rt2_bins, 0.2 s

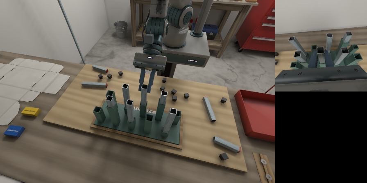R 575 -80 205, 80 0 -60, 0 -100 1, 19. Base. Camera 873 -30 559, -61 -16 -77, -24 97 -1

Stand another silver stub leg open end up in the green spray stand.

0 128 128 120 128 128 128 255 128 128 128
